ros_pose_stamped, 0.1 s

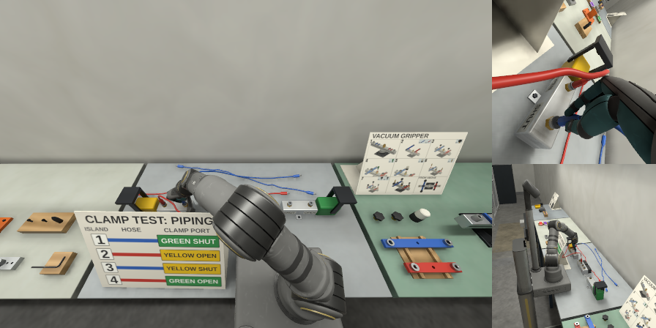R 349 422 97, 18 -1 -98, 11 99 1, 0, tips 4 29 103, 14 44 105, 5 39 53. Base. Camera 16 158 701, 66 0 -75, -1 -100 0
pose: {position: {x: 0.3489, y: 0.4216, z: 0.0966}, orientation: {x: 0.055, y: 0.994, z: -0.001, w: 0.089}}
gripper: {position: 0.0000}
thumb: {thumb_x: 0.0037, thumb_y: 0.0291, thumb_z: 0.1033}
index: {index_x: 0.0144, index_y: 0.0444, index_z: 0.1046}
middle: {middle_x: 0.0050, middle_y: 0.0390, middle_z: 0.0534}
base: {forward: 0.0000, left: 0.0000, turn_left: 0.000}

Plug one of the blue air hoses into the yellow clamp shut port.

pose: {position: {x: 0.3489, y: 0.4211, z: 0.0919}, orientation: {x: 0.054, y: 0.995, z: -0.004, w: 0.087}}
thumb: {thumb_x: 0.0166, thumb_y: 0.0623, thumb_z: 0.0868}
index: {index_x: 0.0201, index_y: 0.0159, index_z: 0.0860}
middle: {middle_x: 0.0050, middle_y: 0.0387, middle_z: 0.0537}
base: {forward: -0.0001, left: 0.0001, turn_left: 0.000}
